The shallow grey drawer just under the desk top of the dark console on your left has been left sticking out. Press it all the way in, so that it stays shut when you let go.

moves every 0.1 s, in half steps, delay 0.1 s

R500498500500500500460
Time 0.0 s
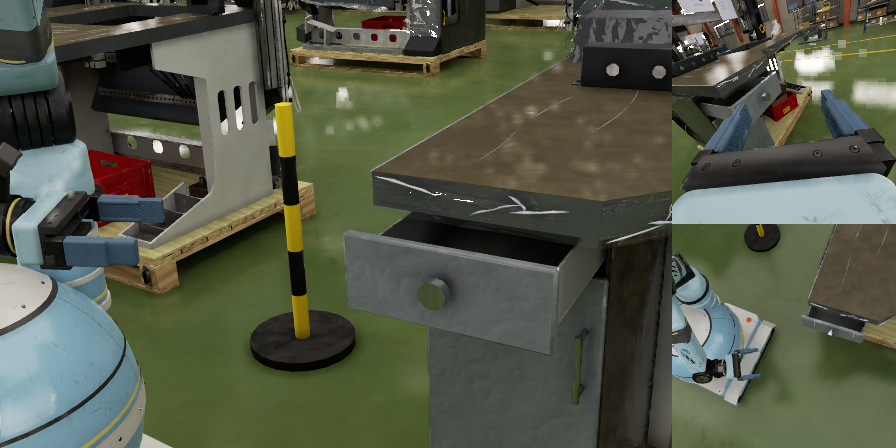C522 R439576449600507494494506400094e391472499

R509504504501498498460
R523512511500494496460
R544524519499490493460
R560536527500488491460
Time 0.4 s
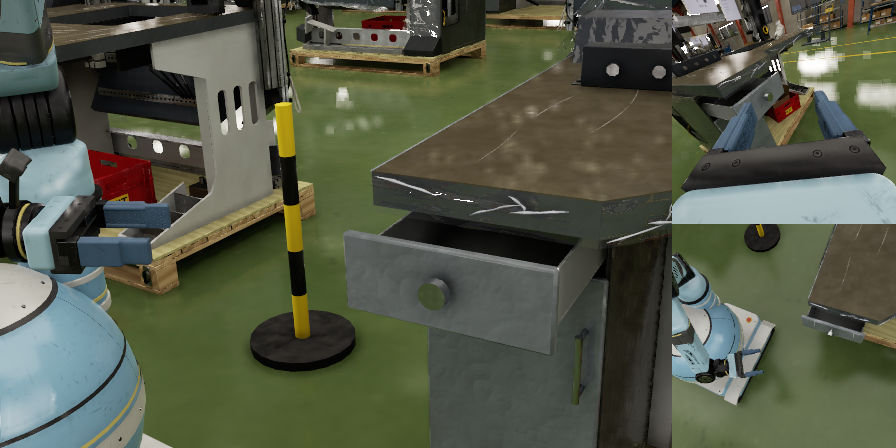C522 R444579452600504498498506400069e394475497

R573544533501486489460
R579548538501482489460
R583550540499482488460
R583552540499482488460
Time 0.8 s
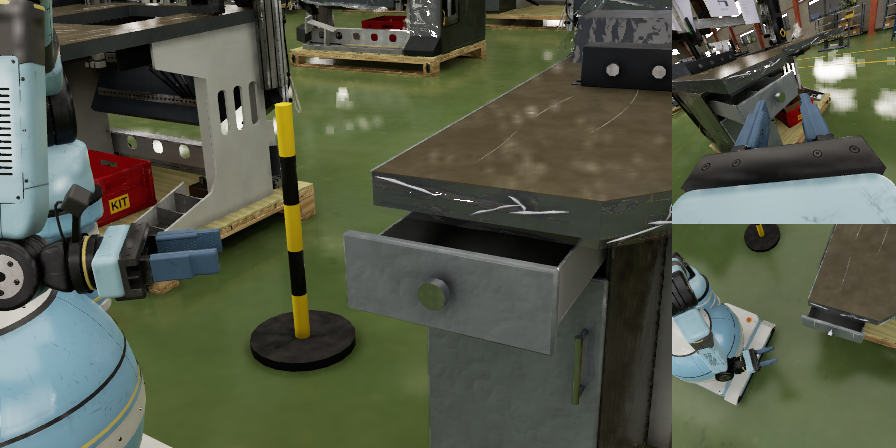C522 R461590459599496510511506401033e404487489

R583552540500482487467
R584552538502482487500
R582552537502482487500
R581552539500482487500e532574466
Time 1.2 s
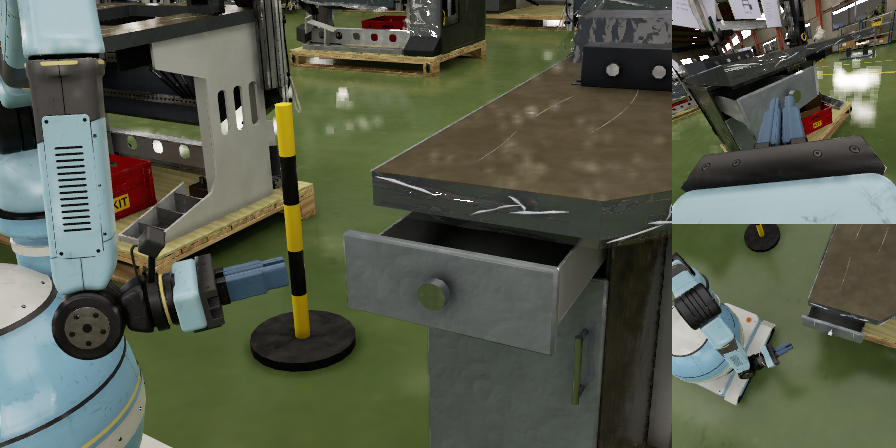C522 R478601468596487524524505403000e416502483

R581552539499482488500e522576464
R580550536499482488500e533576474
R576546536501482489500
R565540531501484489500
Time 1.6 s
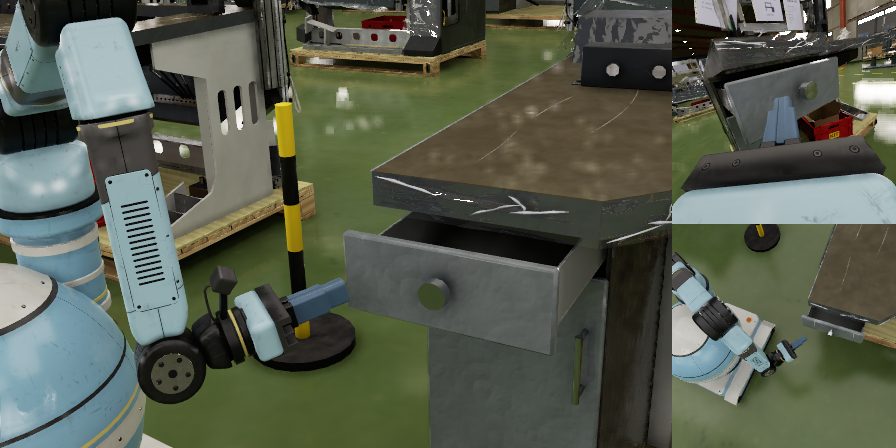C522 R495612476591478536538502407000e423518478

R550530524499490493500
R536522517500494496500
R520512510499496497500
hold
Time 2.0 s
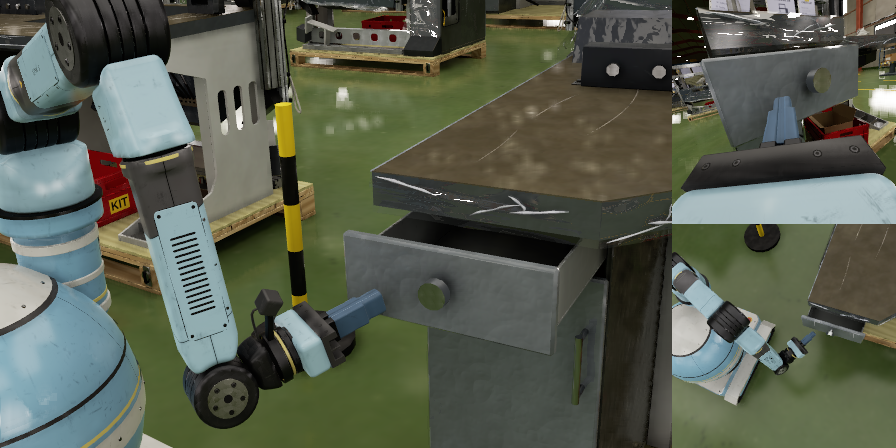C522 R504617480587474542543500410000e429526478

R500498500500500500500
hold
hold
hold
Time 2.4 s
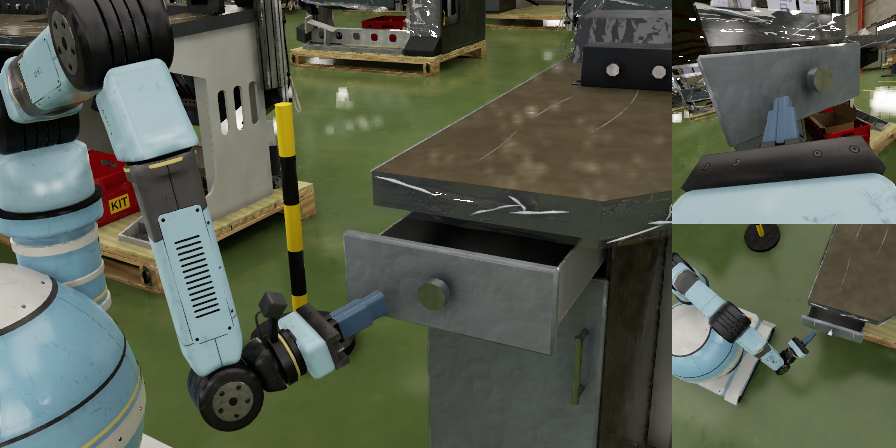C522 R504617480587474542543500410000e429526478

hold
hold
R500496500
hold
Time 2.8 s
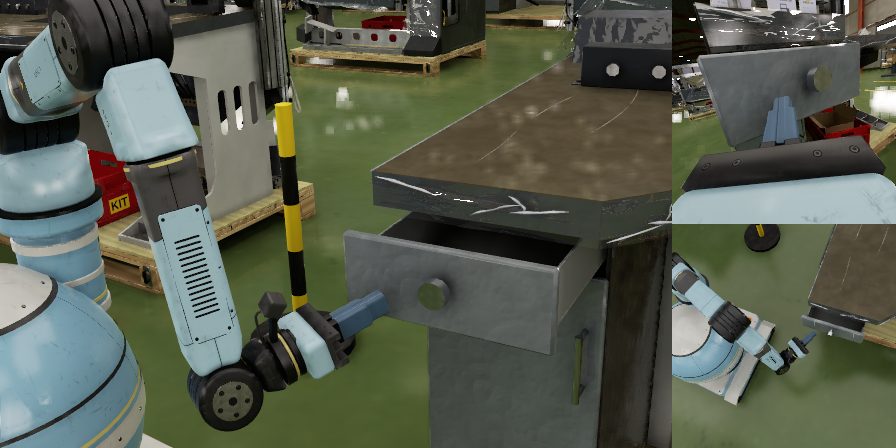C522 R504617480587474542543500410000e429526478

hold
hold
R505498509
R513498519
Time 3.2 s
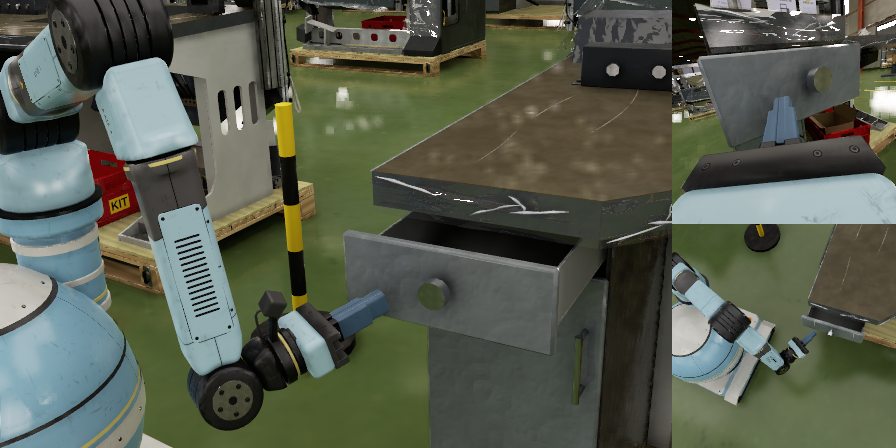C522 R504617480587474542543500410000e429526478

R521498535
R527498544
R536498555
R545498568
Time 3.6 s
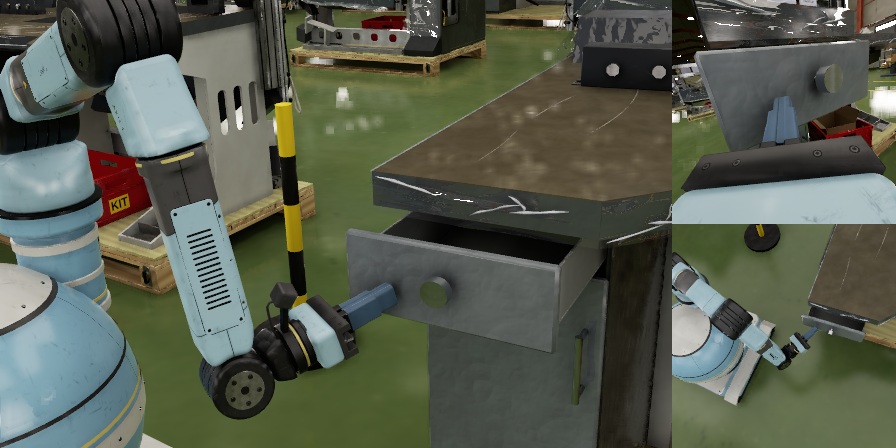C522 R509617488587474541543500410000e432525481

R547498574
R548498574
R548498574
R547498574
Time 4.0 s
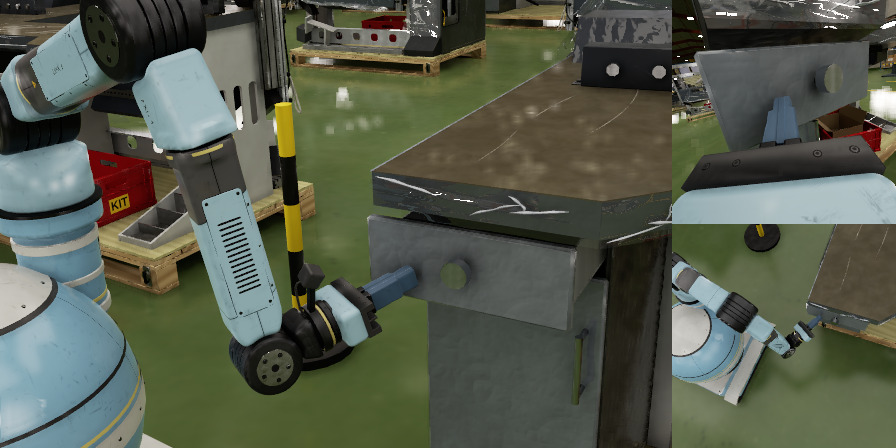C522 R517617501587474541542500409000e439525486

R548498572
R548498574
R548498574
R548498574
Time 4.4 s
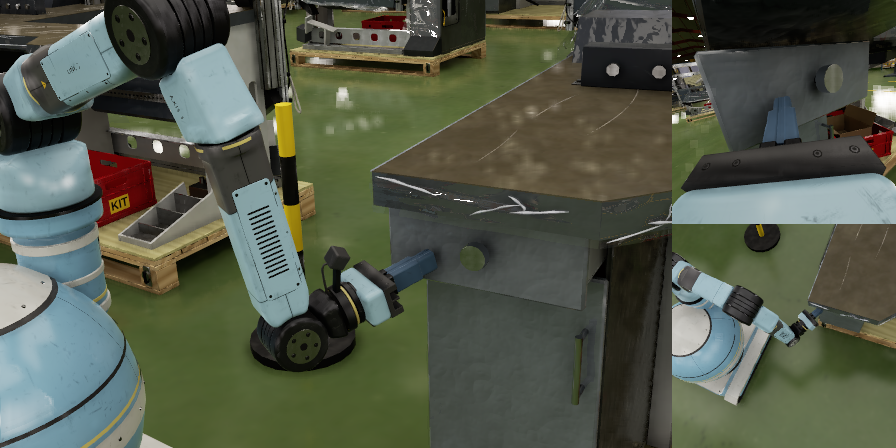C522 R526617515587474541543500410000e445525491

R548498572
R548498572
R544498566
R538498558
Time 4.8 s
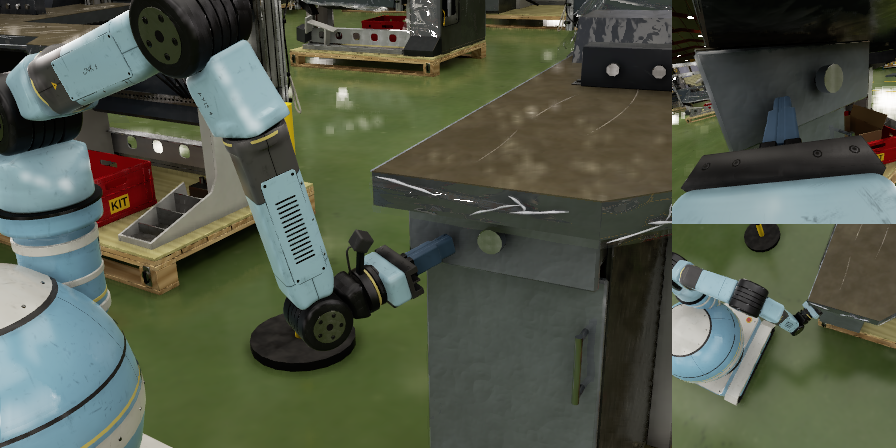C522 R534617528587474541543500410000e450526497

R531498546
R526498539
R521498530
R517498524
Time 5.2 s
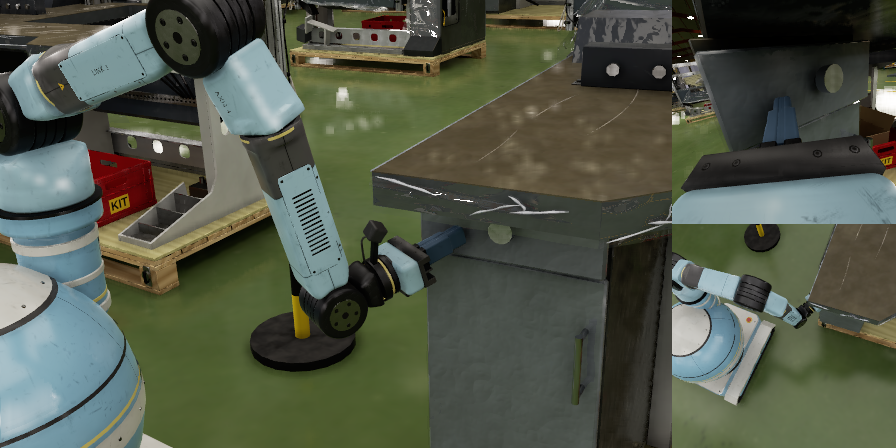C522 R538617534587474541543500410000e453527500

R515498520
R515498520
R514498518
R512498517
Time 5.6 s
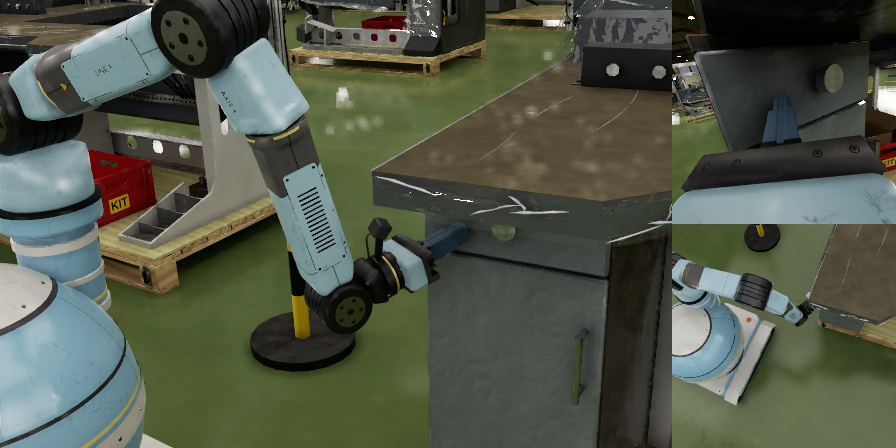C522 R539617536587474541543500410000e454527501

R512498517
R512498517
hold
hold
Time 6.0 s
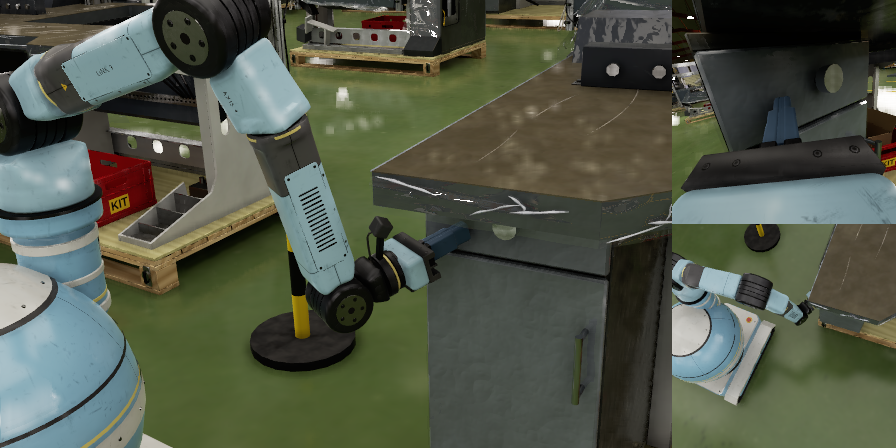C522 R540617537587474541542500409000e455527502

R496498503
R479498488500498500540
R454496462500498500540
R434496439500498500540
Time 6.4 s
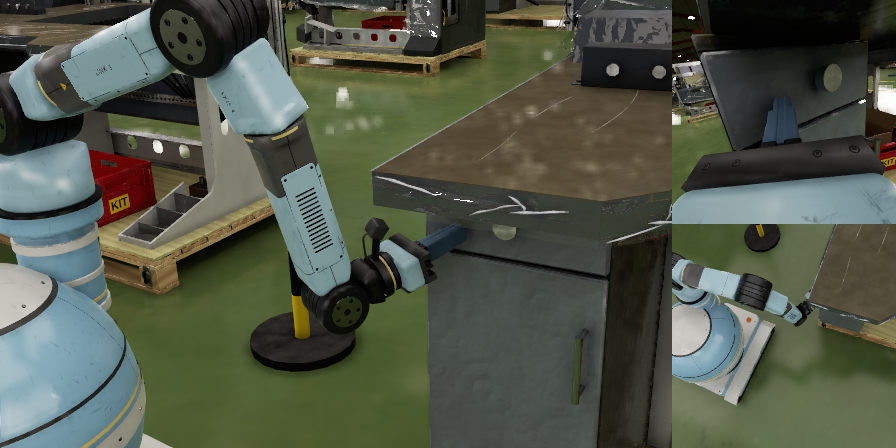C522 R535617534587474542543500410006e452526499

R423496430500500500540
R418498427500500500540
R415498423500500500540
R415498423500500500540
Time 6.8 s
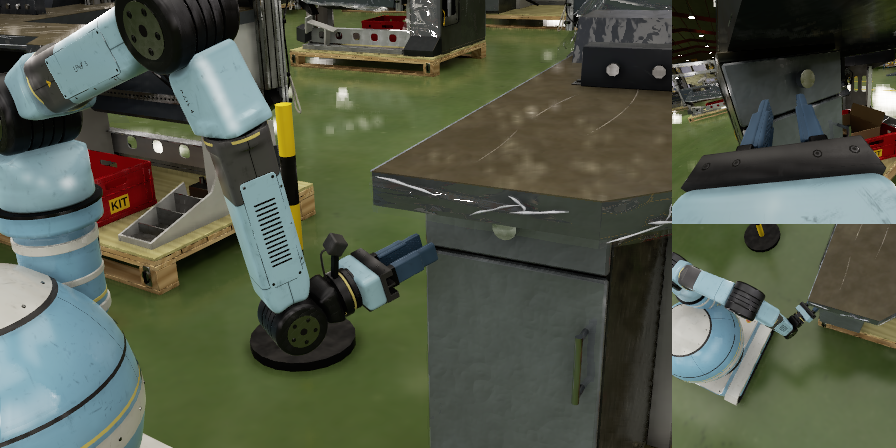C522 R518617518587475542543500410042e443524491

R424498432500498500540
R437498443500498500540
R454498458501500498534
R467498471
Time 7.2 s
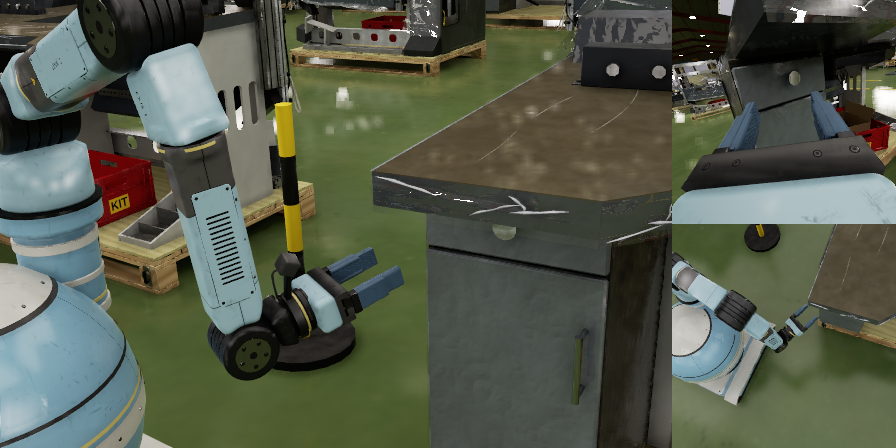C522 R504617506587474542543500410078e435522484

R483498485
hold
hold
hold
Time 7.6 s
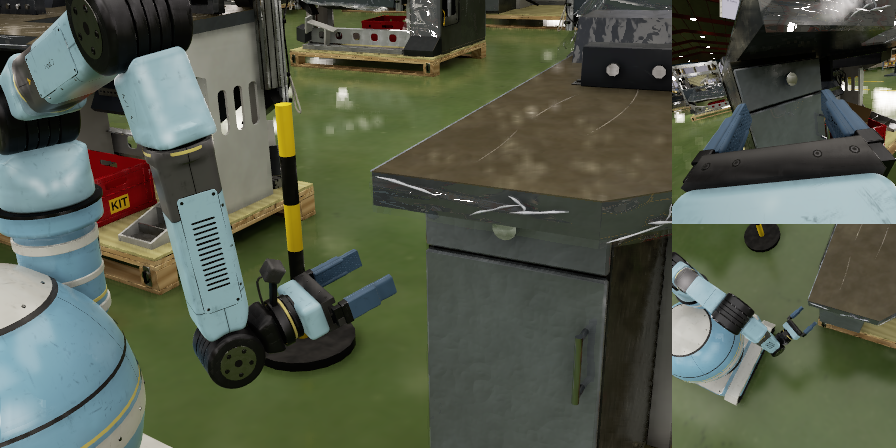C522 R502617504587474542543500410094e434523483

hold
hold
hold
hold
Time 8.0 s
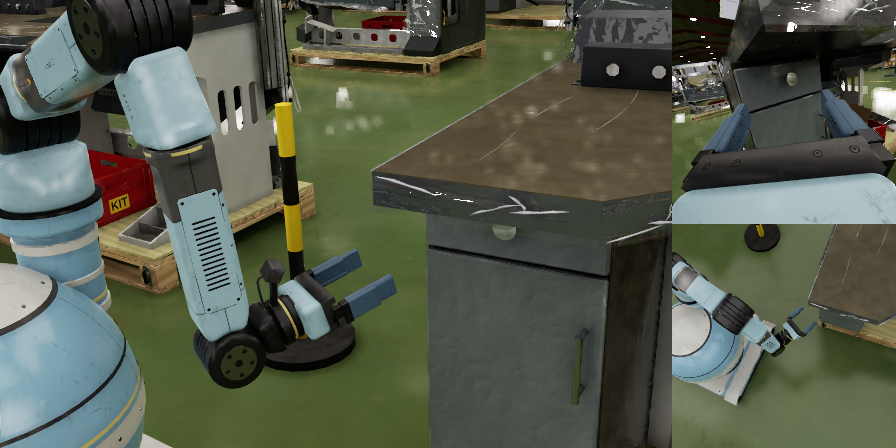C522 R502617504587474542543500410094e434523483

hold
hold
hold
hold
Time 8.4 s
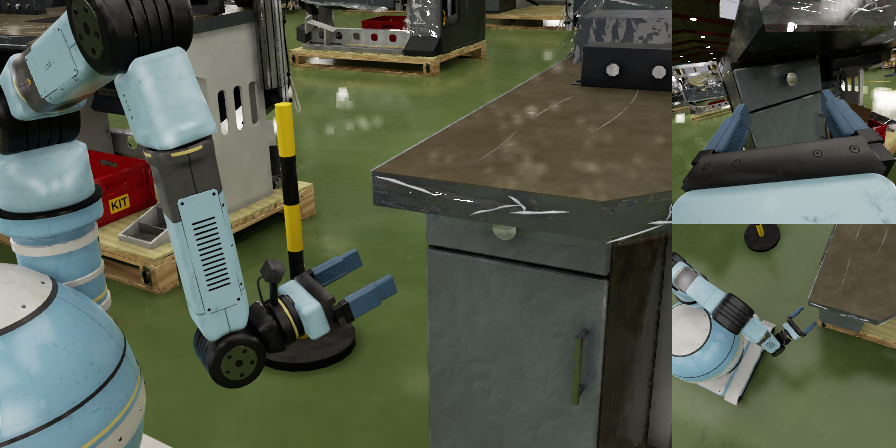C522 R502617504587474542543500410094e434523483

hold
hold
hold
hold
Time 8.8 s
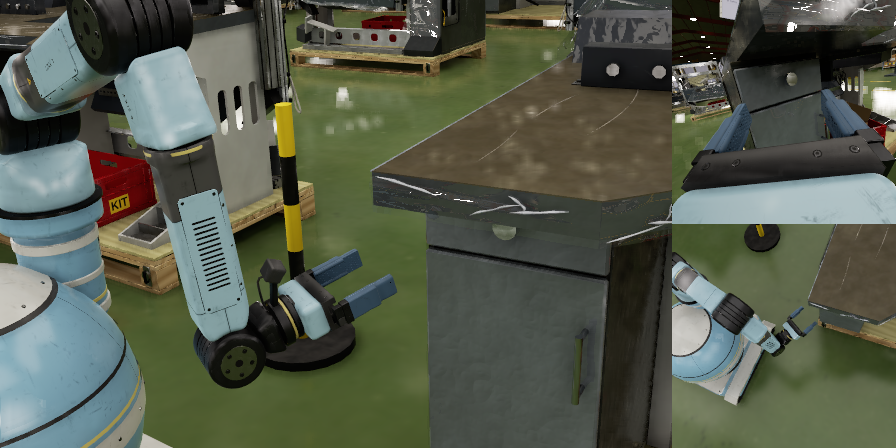C522 R502617504587474542543500410094e434523483

hold
hold
hold
hold
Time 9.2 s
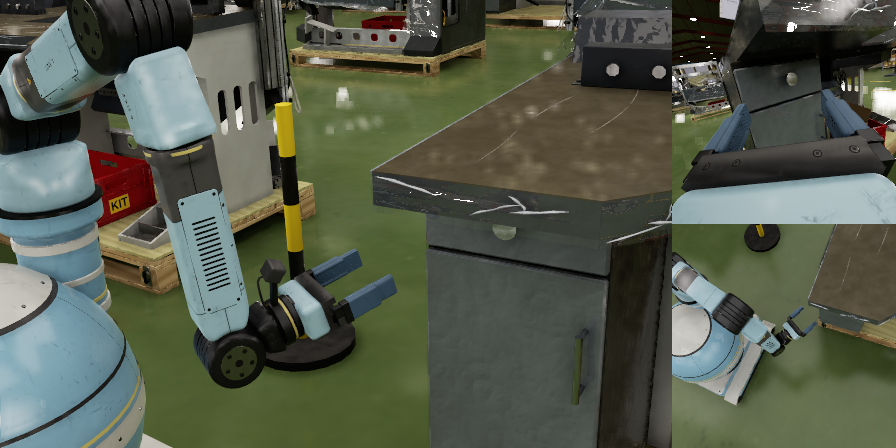C522 R502617504587474542543500410094e434523483

done
